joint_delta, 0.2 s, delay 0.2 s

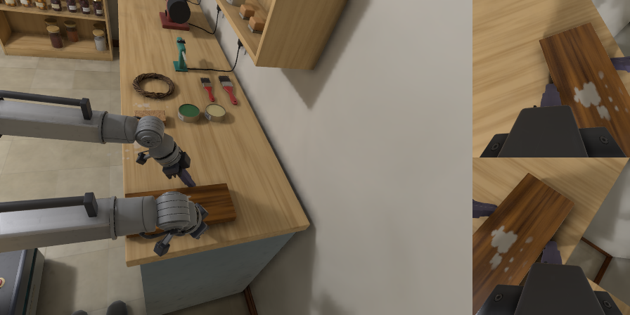R joints 3 195 182 15 -66 -35, 928 -152 20, 42 22 -88, 49 -87 1, 0. L joints -12 185 185 1 -60 -4, 922 -12 23, 49 -12 -87, -26 -97 -2, 0. Torso joints 621. Camera 774 -450 676, 36 59 -72, 93 -29 23

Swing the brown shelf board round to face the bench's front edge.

R497506506515503496500 L497506506513496493501
